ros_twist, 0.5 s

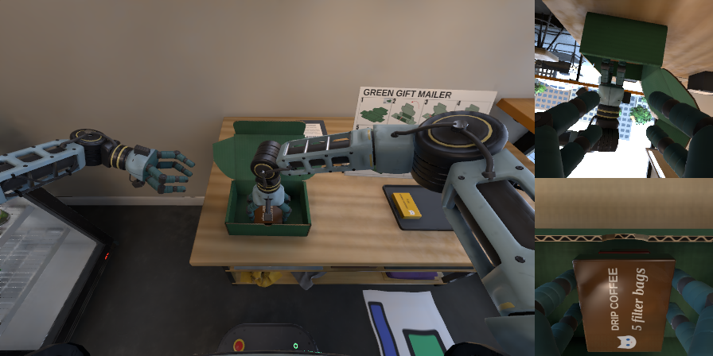R 448 -3 838, -1 -1 -100, 1 100 -1, 78, tips 19 -46 131, 19 47 131, -19 47 131, -19 -47 131. L 485 221 964, -6 -91 -40, 99 0 -16, 44, tips 19 30 131, 19 -30 131, -19 -30 131, -19 30 131. Base. Head 0 50. Camera 131 2 1379, 64 0 -77, 0 -100 0

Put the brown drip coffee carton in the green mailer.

right_twist: {linear: {x: 0.000, y: 0.001, z: -0.001}, angular: {x: 0.00, y: -0.01, z: 0.00}}
right_gripper: {position: 0.063}
right_thumb: {thumb_x: 0.000, thumb_y: 0.000, thumb_z: 0.000}
right_index: {index_x: 0.000, index_y: 0.000, index_z: 0.000}
right_middle: {middle_x: 0.000, middle_y: 0.000, middle_z: 0.000}
right_ring: {ring_x: 0.000, ring_y: 0.000, ring_z: 0.000}
left_twist: {linear: {x: 0.000, y: 0.000, z: 0.000}, angular: {x: 0.00, y: 0.00, z: 0.00}}
left_gripper: {position: 0.044}
left_thumb: {thumb_x: 0.000, thumb_y: 0.000, thumb_z: 0.000}
left_index: {index_x: 0.000, index_y: 0.000, index_z: 0.000}
left_middle: {middle_x: 0.000, middle_y: 0.000, middle_z: 0.000}
left_ring: {ring_x: 0.000, ring_y: 0.000, ring_z: 0.000}
cmd_vel: {linear: {x: 0.000, y: 0.000}, angular: {z: 0.000}}
head: {pan: 0.00, tilt: 0.00}
